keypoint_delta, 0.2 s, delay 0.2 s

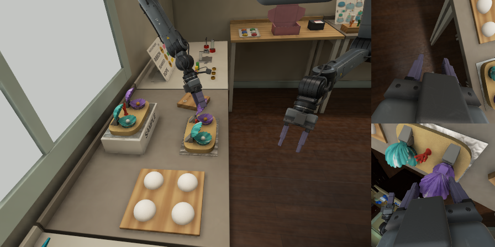R 29 565 889, 30 84 -44, -20 51 84, 76. L 316 551 569, -36 81 -46, -85 -9 52, 49. Base. Camera 690, -5 60 80, 100 8 0

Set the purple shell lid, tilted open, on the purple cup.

R496506502499498501507495493 L500500500 B500500500
